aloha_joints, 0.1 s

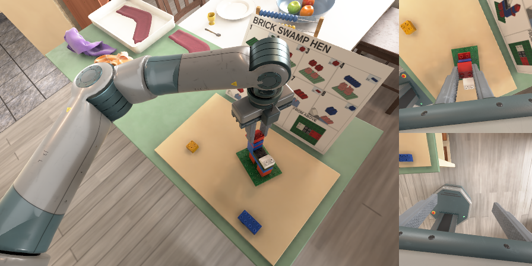R joints 113 37 -85 123 -64 96 -92, 450 -141 1127, 0 0 -100, 0 -100 0, 128. L joints 90 44 -83 86 -90 97 -58, 676 314 981, 0 0 -100, 98 -18 0, 31. Torso joints 680. Camera 444 119 1532, 17 47 -86, 82 -56 -15
[1.576, 0.769, -1.448, 1.505, -1.578, 1.692, -1.019, 0.24, 1.972, 0.651, -1.477, 2.140, -1.120, 1.675, -1.613, 1.00, 0.680]

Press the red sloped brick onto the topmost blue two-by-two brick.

[1.572, 0.768, -1.449, 1.503, -1.581, 1.688, -1.020, 0.00, 1.971, 0.651, -1.477, 2.140, -1.121, 1.675, -1.613, 1.00, 0.680]
